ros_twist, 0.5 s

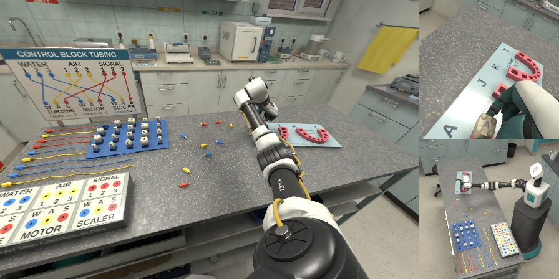R 376 -779 961, 20 -16 -97, -61 -79 0, 16, tips 15 26 124, 15 69 125, 6 45 63, -10 43 56, -22 42 51. Base. Head -46 35. Camera 99 -69 1385, 51 -58 -63, -71 -70 6

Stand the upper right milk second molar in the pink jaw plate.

twist: {linear: {x: -0.005, y: 0.019, z: -0.011}, angular: {x: -0.01, y: 0.01, z: -0.02}}
gripper: {position: 0.001}
thumb: {thumb_x: 0.000, thumb_y: 0.000, thumb_z: 0.000}
index: {index_x: 0.000, index_y: 0.000, index_z: 0.000}
middle: {middle_x: 0.000, middle_y: 0.000, middle_z: 0.000}
ring: {ring_x: 0.000, ring_y: 0.000, ring_z: 0.000}
little: {little_x: 0.000, little_y: 0.000, little_z: 0.000}
cmd_vel: {linear: {x: 0.000, y: 0.000}, angular: {z: 0.000}}
head: {pan: 0.00, tilt: 0.00}
